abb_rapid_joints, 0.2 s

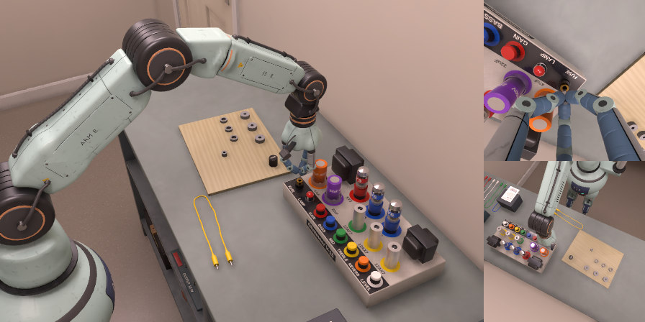R joints 0 44 74 0 57 -93, 607 -3 114, 0 1 -100, -4 100 1, 2, tips 0 -8 146, 8 5 146, -8 5 146. Torso joints 308. Base. Camera 84 -777 951, 32 68 -66, 89 -46 -4
MoveAbsJ [0.4,44.1,73.7,0.5,56.9,-93.2], vmax, fine, tool0;
g_MoveTo 2.0;
Set_thumb [0.0,-7.7,145.8];
Set_index [8.5,4.8,145.9];
Set_middle [-8.2,4.8,145.9];
Set_torso [308.4];
Set_base [0.0,0.0,0.0];

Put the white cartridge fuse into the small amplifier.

MoveAbsJ [0.4,44.5,73.8,0.4,56.3,-93.2], vmax, fine, tool0;
g_MoveTo 0.0;
Set_thumb [0.0,-3.1,143.3];
Set_index [2.3,1.4,142.3];
Set_middle [-1.7,1.2,142.3];
